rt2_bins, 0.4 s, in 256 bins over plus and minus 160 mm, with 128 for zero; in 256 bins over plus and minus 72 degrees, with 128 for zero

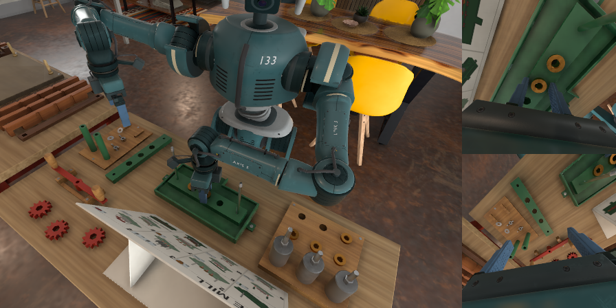R 309 -308 1027, 0 0 -100, 54 84 0, 110. L 349 -13 848, 1 1 -100, -98 -19 -1, 41. Base. Camera 740 201 1475, -66 -24 -72, -38 92 5

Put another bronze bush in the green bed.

0 128 128 128 128 128 128 0 128 128 136 128 128 128 159 128 128 128
